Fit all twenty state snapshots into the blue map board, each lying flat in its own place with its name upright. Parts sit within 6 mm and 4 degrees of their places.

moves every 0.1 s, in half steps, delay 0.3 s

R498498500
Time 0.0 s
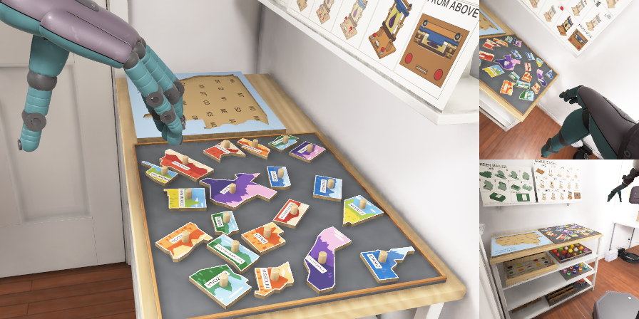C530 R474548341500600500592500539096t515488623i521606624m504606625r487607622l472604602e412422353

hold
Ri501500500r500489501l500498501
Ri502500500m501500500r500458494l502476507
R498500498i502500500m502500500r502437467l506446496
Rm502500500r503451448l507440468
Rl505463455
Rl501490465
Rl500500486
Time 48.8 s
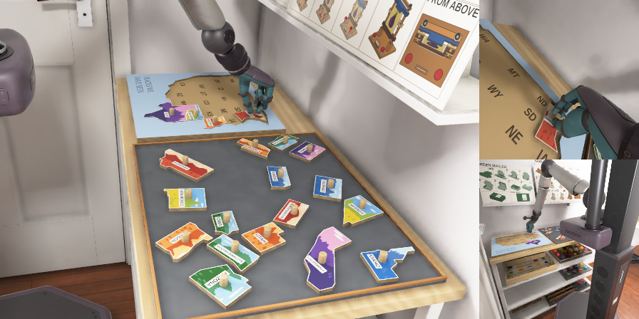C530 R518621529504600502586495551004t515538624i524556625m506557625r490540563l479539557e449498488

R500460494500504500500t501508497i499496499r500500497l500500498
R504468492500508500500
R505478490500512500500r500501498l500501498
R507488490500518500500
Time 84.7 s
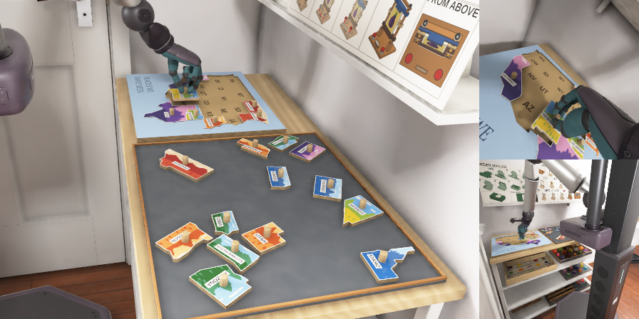C530 R471616544505600502590495544004t515537624i524555625m507557625r490543556l478542551e404490510

hold
hold
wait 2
R500498496
hold
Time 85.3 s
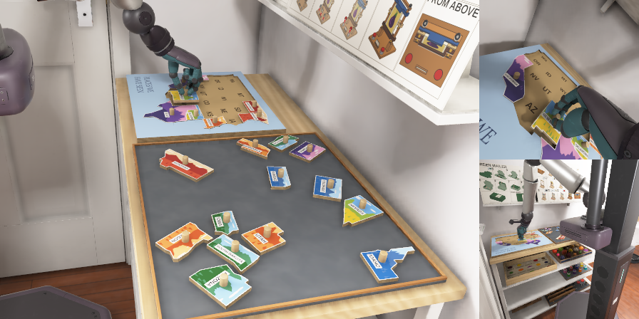C530 R471618545505600502589495544004t515537624i524555625m507557625r490543556l478542551e404492511

R500498496
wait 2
R498502498496496498500
R498506498494492498500
R498512498494492498500
R498514498
R498512494
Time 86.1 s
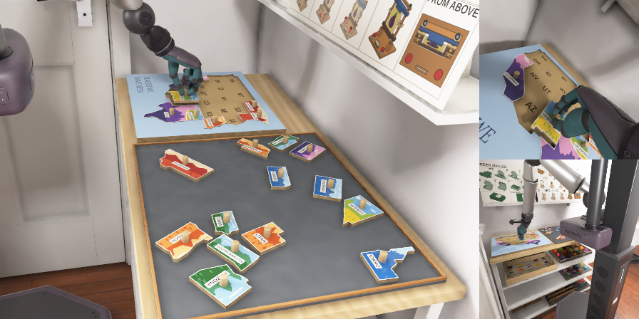C530 R471618545505600501589495545004t515537624i524555625m507557625r490543556l478542551e404492511

R496508492
R496504490
R496504492
hold
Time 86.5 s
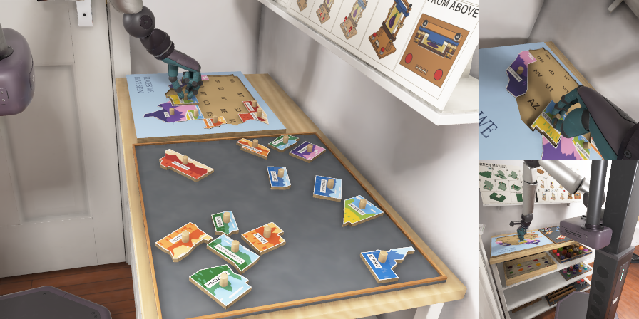C530 R471621545505600499588496548004t515537624i524555625m507557625r490543556l478542551e404494512

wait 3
R498498496500502500500
R498498494
R498500494
hold
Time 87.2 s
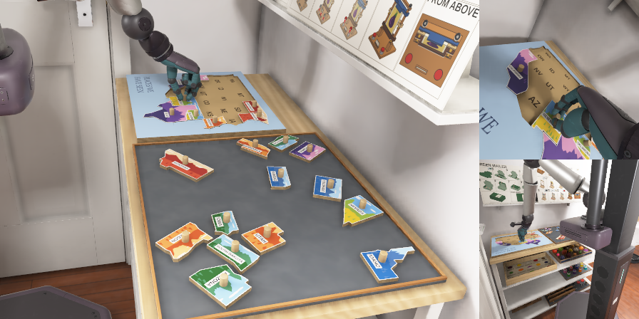C530 R470621544505600499588496548004t515537624i524555625m507557625r490543556l478542551e404494512

Rt500507498m499494498
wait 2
Rt500504499i500498499m500498499
R498498496t500500499i500499500m501500500
Rt500498500i500502500m501503500
R498494498t500496500i500504500m500504500
R500488498t500493501i500508500m500506500r500499502l500499501
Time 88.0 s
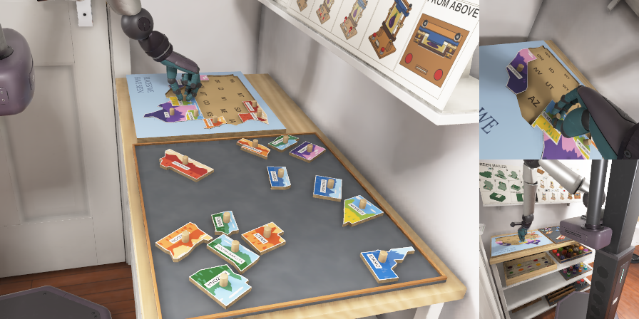C530 R470621543505600499588496547005t515537624i524556625m506557625r490543556l478542551e404494512

R500478498i500508500m500506500r500497503l500500503
R502474494i499504500m500503500r500498506l500499504
R501472488500502500500r500499504
R505476472500504500500i500499500r500500503l501498504
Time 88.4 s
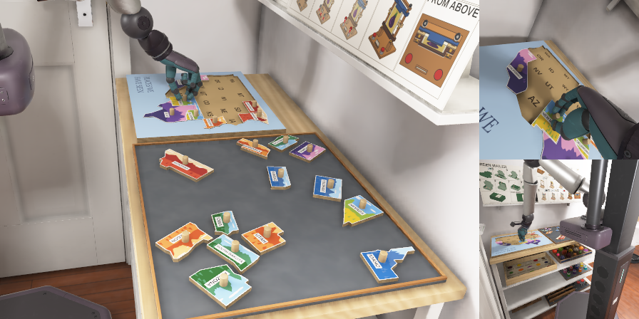C530 R470620543505600499588496547016t515532624i524562626m506563625r490542557l478541552e404494512

R508482452500506500500r500500502
R514490425500510500500r500500502l501499503
R519496405502512500500r500500502l500500502
R522498387502514500500r500500502
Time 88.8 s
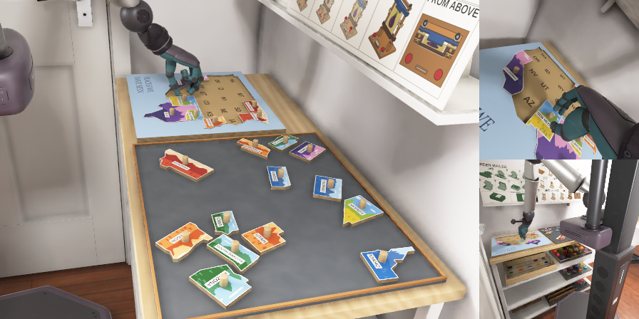C530 R470616541505600499589496546020t515530625i524565626m506565625r490540562l479540557e403490510

R524498375500516500500r500500502l500500501
R524498371500516500500
R524498369500518500500
R524498369502518500500e564486453
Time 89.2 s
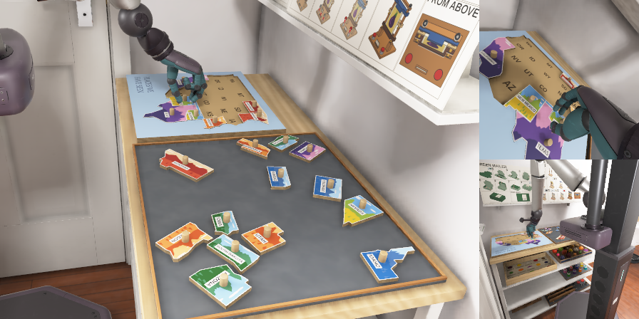C530 R475615521505600499592495538020t515530625i524564626m506565625r490540565l479539559e413484503

R524498369502518500500
R524498369502516500500
R524500369500516500500
R524500369500518500500
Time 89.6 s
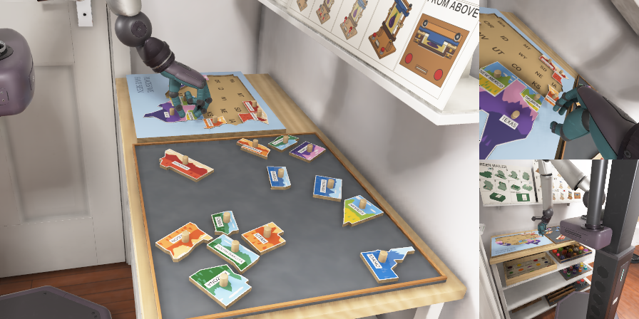C530 R478615501505600499596495529020t515530625i524564626m506565625r490540566l479539560e422482496

R524500369500518500500
R526498369500518500500
R526498369500518500500
R526498369500518500500
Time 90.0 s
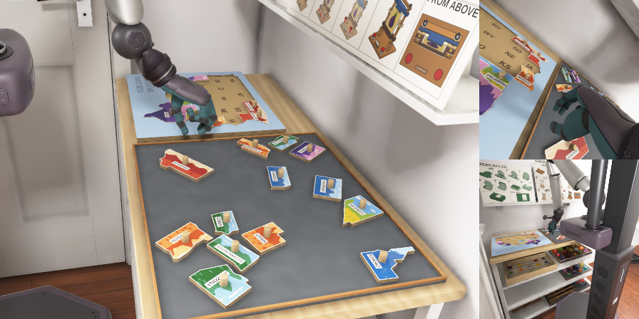C530 R483615476505600499598495518020t515530625i524564626m506565625r490540566l479539560e437480483

R524500369500516500500e552506421
R524500369502516500500e548508420
R524500369502516500500e542508418
R524498369502518500500e536506414
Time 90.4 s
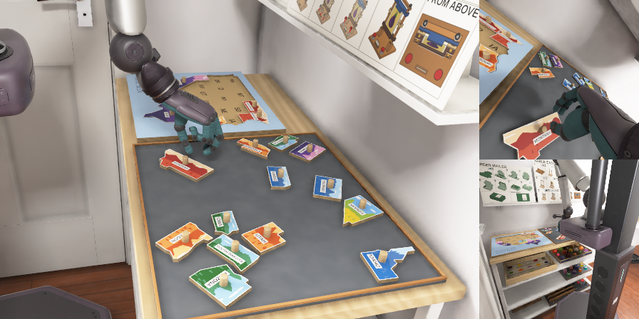C530 R488615453505600498600495507020t515530625i524564626m506565625r490540566l479539560e447481469

R524498369500518498500e530506412
R524498369500518498500e526508413
R524500369500518500500
R524498371500518500500
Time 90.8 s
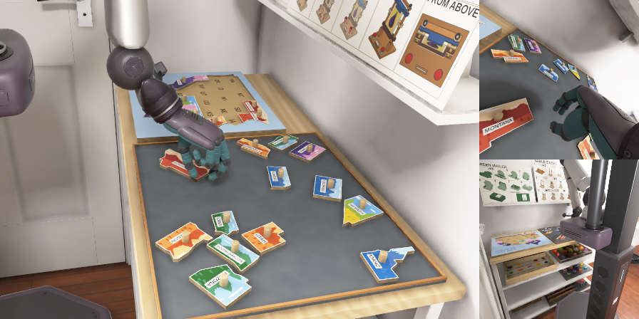C530 R492615430505600499600495497020t515530625i524564626m506565625r490540566l479539560e454482454

R524498373500516500500
R522498379500516500500
R520500385500516500500
R519498397500514498500
